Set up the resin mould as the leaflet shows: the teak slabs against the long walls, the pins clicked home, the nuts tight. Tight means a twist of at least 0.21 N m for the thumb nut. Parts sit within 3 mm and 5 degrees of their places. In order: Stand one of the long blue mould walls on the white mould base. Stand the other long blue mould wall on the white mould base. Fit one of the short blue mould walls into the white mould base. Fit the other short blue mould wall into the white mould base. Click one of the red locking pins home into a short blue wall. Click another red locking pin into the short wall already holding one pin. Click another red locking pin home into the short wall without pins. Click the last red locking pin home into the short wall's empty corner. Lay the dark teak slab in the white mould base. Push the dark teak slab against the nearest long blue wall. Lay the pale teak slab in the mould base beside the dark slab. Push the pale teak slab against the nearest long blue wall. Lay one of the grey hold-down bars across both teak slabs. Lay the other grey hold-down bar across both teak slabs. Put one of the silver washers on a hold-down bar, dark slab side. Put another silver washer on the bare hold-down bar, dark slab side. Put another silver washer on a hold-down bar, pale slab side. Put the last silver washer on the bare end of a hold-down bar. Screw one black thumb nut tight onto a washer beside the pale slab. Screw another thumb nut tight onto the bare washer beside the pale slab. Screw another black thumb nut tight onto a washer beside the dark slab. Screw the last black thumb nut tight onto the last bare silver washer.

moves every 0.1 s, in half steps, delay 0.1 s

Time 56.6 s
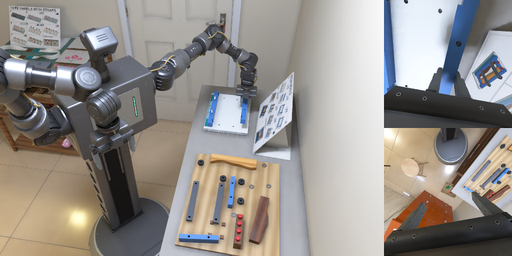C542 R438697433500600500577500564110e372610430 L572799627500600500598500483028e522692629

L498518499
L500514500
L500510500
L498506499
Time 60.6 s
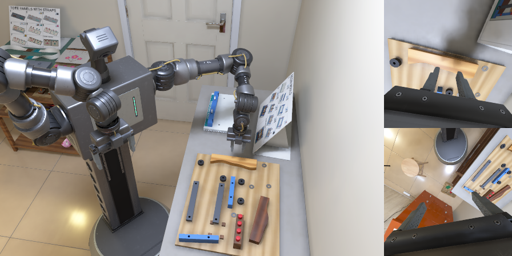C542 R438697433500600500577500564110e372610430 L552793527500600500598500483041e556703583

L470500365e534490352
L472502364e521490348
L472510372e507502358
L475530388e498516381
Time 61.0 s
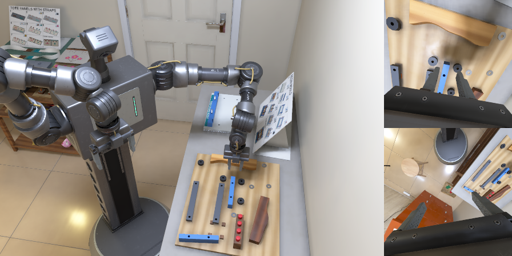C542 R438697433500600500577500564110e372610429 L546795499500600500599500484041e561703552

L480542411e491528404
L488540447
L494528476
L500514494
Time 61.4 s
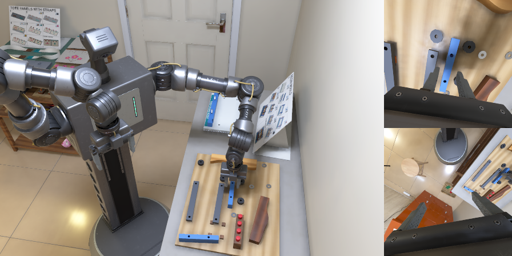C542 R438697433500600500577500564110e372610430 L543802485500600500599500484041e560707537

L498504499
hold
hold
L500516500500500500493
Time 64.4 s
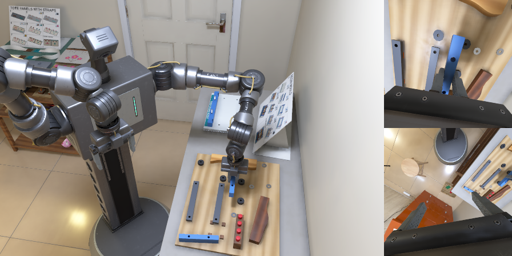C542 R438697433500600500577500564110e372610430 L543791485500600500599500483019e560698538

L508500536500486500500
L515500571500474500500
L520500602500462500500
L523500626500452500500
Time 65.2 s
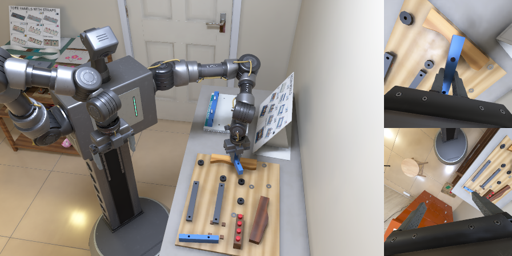C542 R438697433500600500577500564110e372610430 L549792523500600499594500534019e556700582

L506500636502446501500
L502500637500446500500
L501500636500448500500
L495500636500448500500e406498617
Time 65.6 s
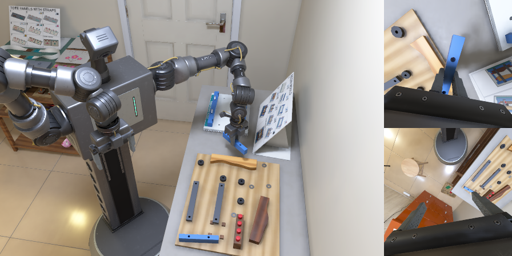C542 R438697433500600500577500564110e372610430 L550792552500600499574501567019e541699611

L491500635502448501500e397500609
L487500637502448501500e396488598
L486498634500448500500e395482581
L484502624501452498500e402484566
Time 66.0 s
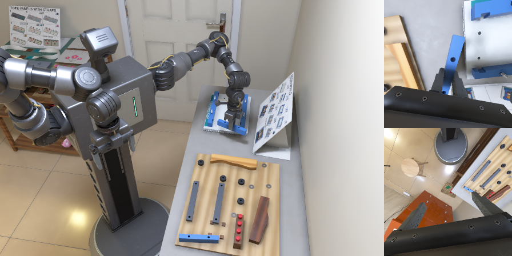C542 R438697433500600500577500564110e372610430 L548792581499600499544501590019e519697631

L483508605501460498500e418494548
L488524575501472498500
L493536542500484500500
L498538517
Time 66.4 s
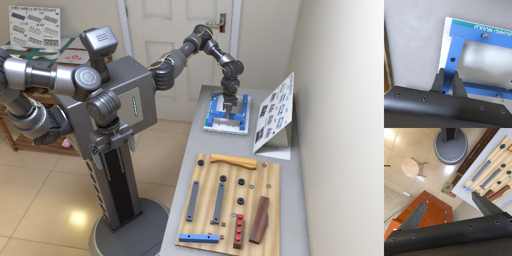C542 R438697433500600500577500564110e372610430 L545795600500600500519500598019e507697638

L500532506500498500500
L500520500
hold
L498500499
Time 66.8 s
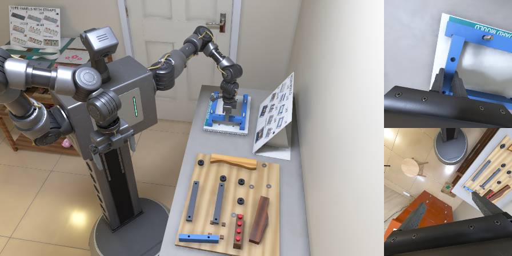C542 R439697433500600500577500564110e372610430 L545801601500600500518500598019e508698637

hold
hold
hold
L500502500
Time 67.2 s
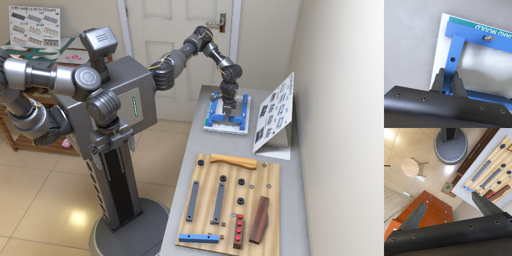C542 R438697433500600500577500564110e372610430 L545801601500600499518501598019e509698637

L500506500501500498500
L500510500
L500512500
L500510500
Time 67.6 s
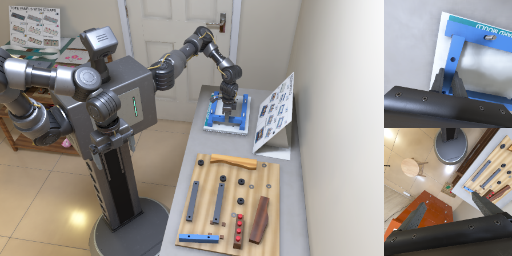C542 R438697433500600500577500564110e372610430 L545803601501600500518500598019e509699637

L501508498
L500508500
L500506500
hold
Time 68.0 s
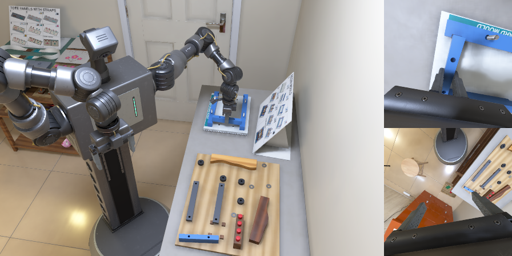C542 R438697433500600500577500564110e372610430 L545804601500600500518500598020e511699636

hold
L500494500
L500486500
L500484500
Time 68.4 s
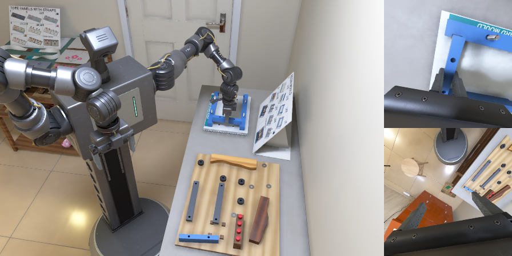C542 R438697433500600500577500564110e372610430 L545803601501600500518500598019e509698637

L498486499
L498492499
hold
hold
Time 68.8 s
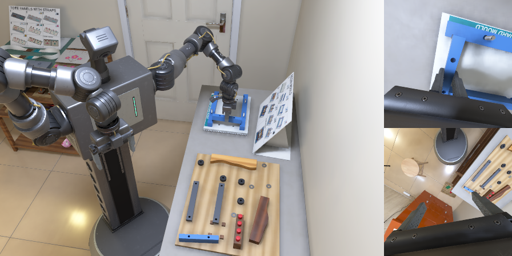C542 R438697433500600500577500564110e372610430 L545801601501600500518500598019e509698637

hold
hold
L500502500498498496500e485508508
L501506498498498490500
L500510500
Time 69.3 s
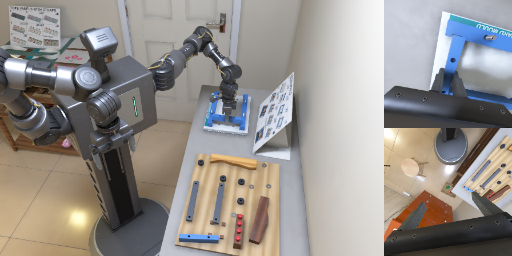C542 R438697433500600500577500564110e372610430 L545802601504600499517500599019e507699638

L500510500
L500510500
L500510500
hold
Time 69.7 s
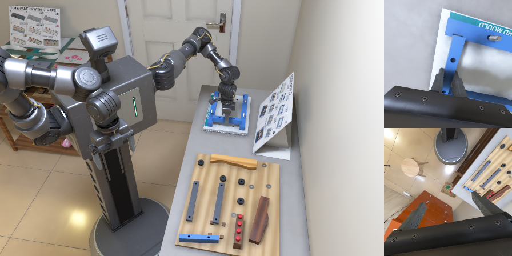C542 R438697433500600500577500564110e372610430 L545804601505600499517500599019e507700638

L500500500
hold
hold
L500510500
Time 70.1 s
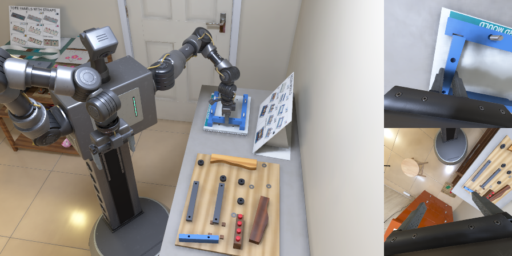C542 R438697433500600500577500564110e372610430 L545805601505600499517500599019e507700638

L500520500
L500526500
L498526499
L498520499
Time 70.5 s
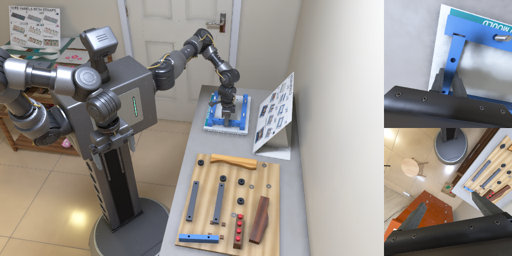C542 R438697433500600500577500564110e372610430 L545810601505600499517500599019e509702637

hold
L501502498
L500502500
hold
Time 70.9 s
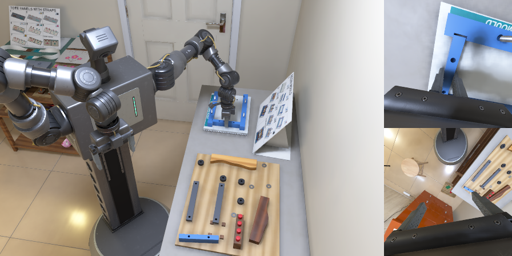C542 R438697433500600500577500564110e372610430 L545811601505600499517500599019e510702637

hold
L500502500498500499510
hold
hold
hold
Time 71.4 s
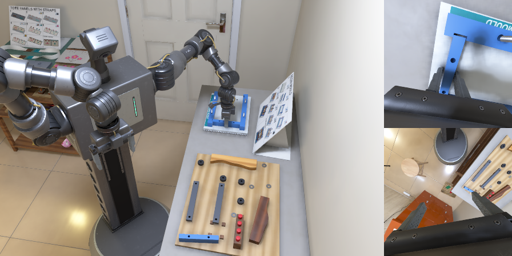C542 R438697433500600500577500564110e372610430 L545811601505600499517501599029e509702637

L500492500
L500480500
L500460500e486488507
L498438499e478482510
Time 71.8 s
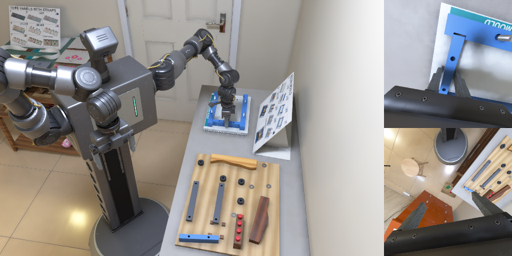C542 R438697433500600500577500564110e372610430 L545807601505600499517501599029e508701638

L501430487502506501500e488478508
L505438467503516500500
L511460435503530500511
L517480401503544500500
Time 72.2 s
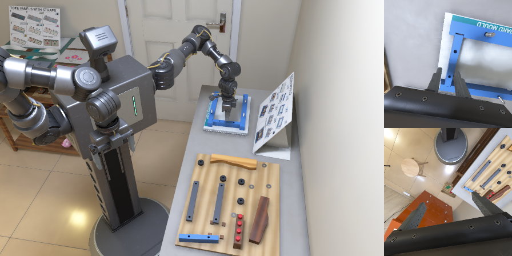C542 R438697433500600500577500564110e372609430 L546794594506600499528499596029e509697637

L517494377503556503500
L515498364503562503500e615512417
L509500362504562501500e613518405
L505498361503564500500
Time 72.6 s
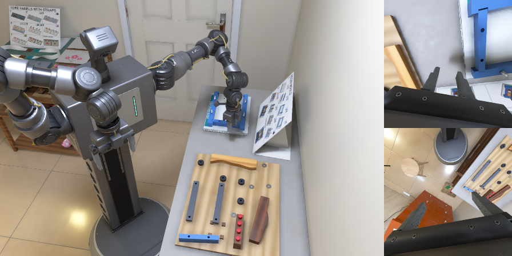C542 R439697433500600500577500564110e372610430 L549794567504600499565498576040e532699620

L499498364503564500500
L495500363502564501500
L491500365502564501500
L487500366502564501500
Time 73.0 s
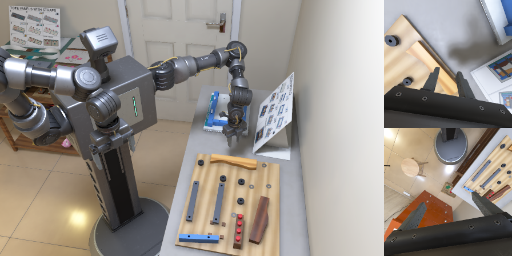C542 R438697433500600500577500564110e372610430 L549794539503600499593497538040e552700594

L483498368502564501500
L478498367502564501500
L473498370503564500500e529500358
L469500372502564501500e516490354
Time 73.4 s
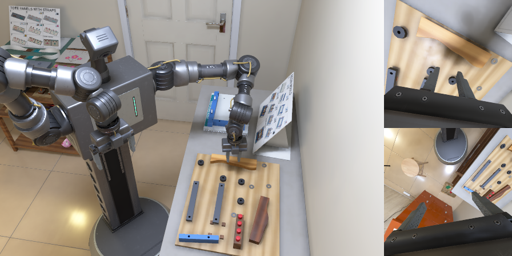C542 R438697433500600500577500564110e372610430 L545794511502600500600498492040e561701564

L464500371500564500500e504480355
L462498374500562500500e492482357
L456498377500562500500
L451498377502564501500
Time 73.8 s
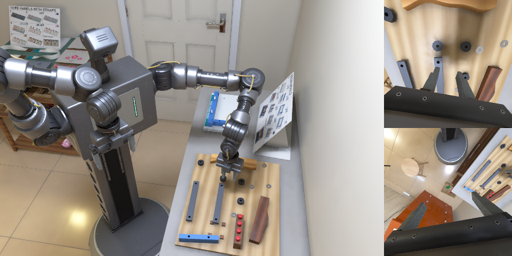C542 R438697433500600500577500564110e372610430 L537794484502600500586498448040e560698534

L445498375502564501500
L442500378500564500500
L438500379500564500500e442496375
L434500378500564500500e430494383
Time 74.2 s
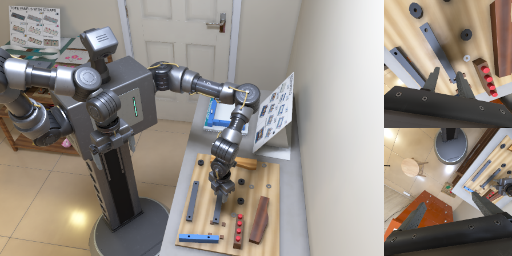C542 R438697433500600500577500564110e372610430 L525794458501600500552500415040e550698507

L430502380499562502500e424496386
L426510385499562502500e415502394
L432522398500556500500
L441538416500546500500
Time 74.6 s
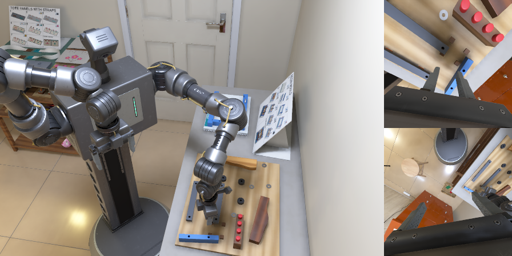C542 R438697433500600500577500564110e372610430 L511796434500600501511501401040e532699484

L460544446499532502500
L480532472497516500500
L497518492
hold
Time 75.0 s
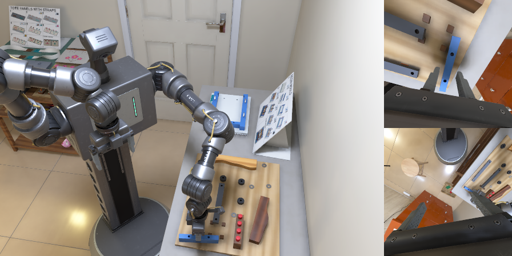C542 R438697433500600500577500564110e372610430 L505803426500600500496500400040e523704477

L502500501500500500500
hold
hold
L500516500500500500494
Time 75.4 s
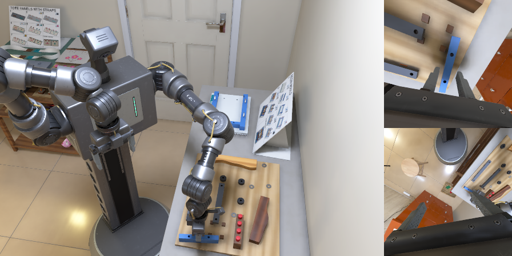C542 R438697433500600500577500564110e372610430 L505803426500600500496500400040e523704477

L502532501
L500542503
L500540500
L500530500
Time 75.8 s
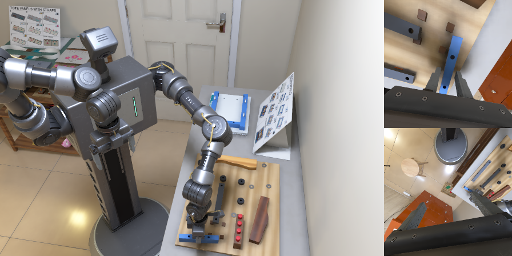C542 R438697433500600500577500564110e372610430 L505811427500600501496501400034e522709476

L500516500
L500506500
hold
hold
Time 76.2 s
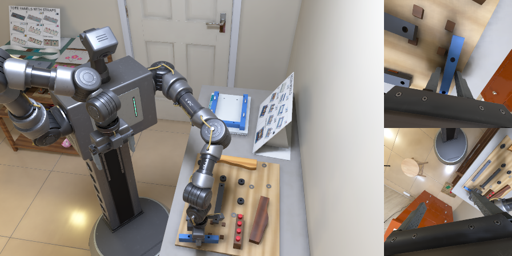C542 R438697433500600500577500564110e372610430 L505812427500600500496500400034e521711476

L500498500500500500475
hold
hold
hold
L500498500
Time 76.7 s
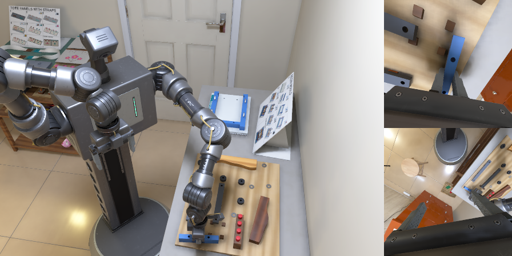C542 R438697433500600500577500564110e372610430 L505812426500600500496500400020e521711476

L500488500
L500470500
L500444500
L500424500
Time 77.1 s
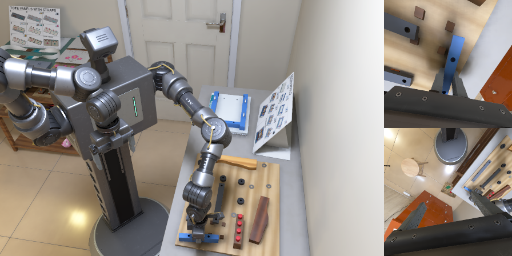C542 R438697433500600500577500564110e372610430 L505808426500600500496500400019e523707476

L500420503e514440505
L499432502500500500500e510448504
L499454502e507468504
L500478500e504486501
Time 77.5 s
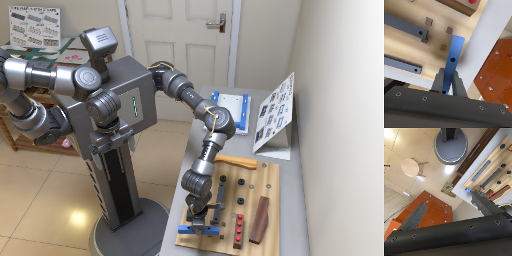C542 R438697433500600500577500564110e372610430 L505793427500600500496500400019e525697478

Le501494498
hold
L500498500
hold
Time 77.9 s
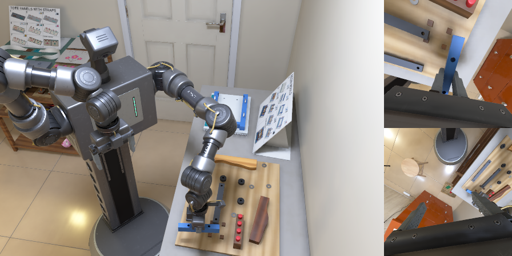C542 R438697433500600500577500564110e372610430 L505792427500600500496500400019e525696478

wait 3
L500500503
hold
L499500502
hold
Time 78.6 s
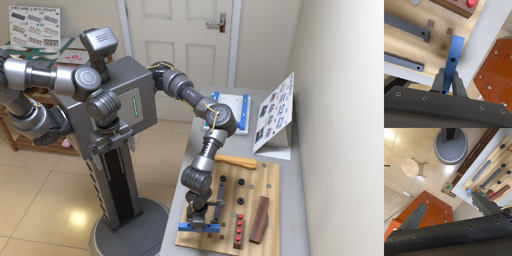C542 R438697433500600500577500564110e372610430 L505792427500600500496500400019e525696478

hold
B500500505
B500500518
R502500501 L502500501 B500500533
L505500504 B500500539
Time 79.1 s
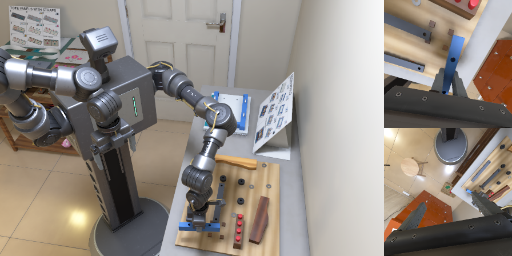C542 R441697434500600500575500567110e376610428 L508792430500600500499500400019e527696484

B500500532
hold
L495498496
hold
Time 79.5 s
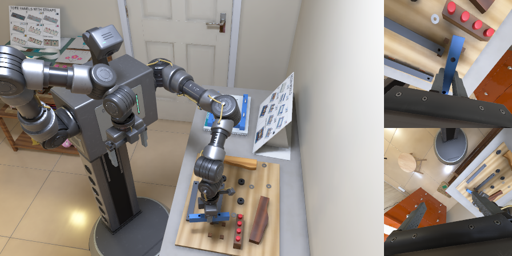C542 R449697438500600500569500572110e382610427 L516792439500600500506500400019e530696491

hold
hold
hold
hold
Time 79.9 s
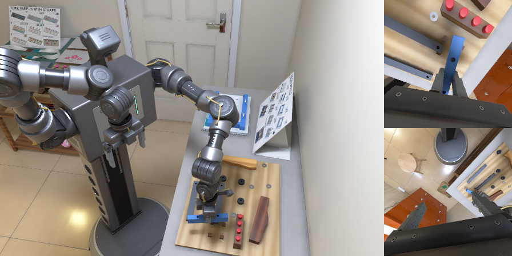C542 R448697437500600500570500572110e382610427 L514792437500600500506500400019e529696490

hold
hold
L504498514
L515500534
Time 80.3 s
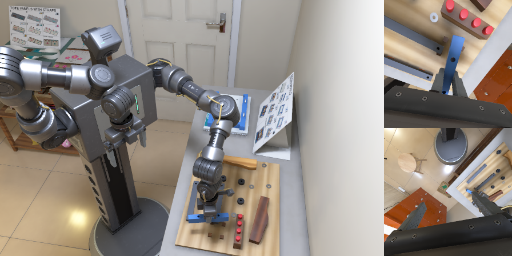C542 R448697437500600500570500572110e382610427 L514792438500600500506500400019e530696491

L530500569500502500500
L540500596500504500500
L546498617
L547498626502504501500e570490609
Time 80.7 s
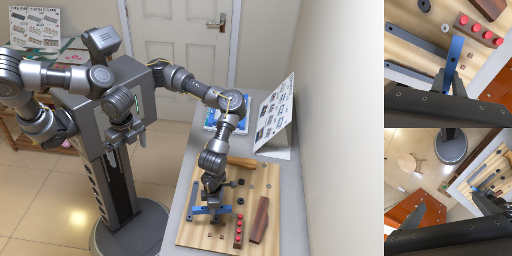C542 R448697437500600500570500572110e382610427 L521792453501600500504500400019e543695507

L547498631502504501500e560486614
L546498633502504501500e555486622
L541498632500504500500e544490623
L540500631500504500500
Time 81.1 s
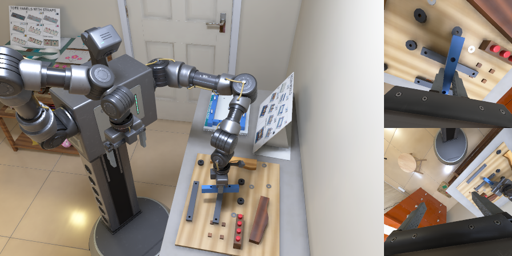C542 R448697437500600500570500572110e382610427 L531792481500600500502500400019e554693532

L540500631502504501500
L537500631502504501500
L534500631500504500500
L533498635501504498500
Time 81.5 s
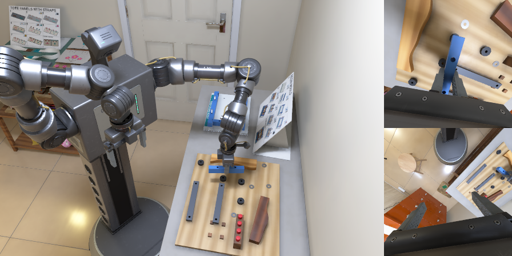C542 R448697437500600500570500572110e382610427 L539792508500600500499500400019e558693562

L532498634503504500500e481500643
Re499502502 L532498634502504501500e467500647
L527500633500504500500e455508649
L527498633500504500500
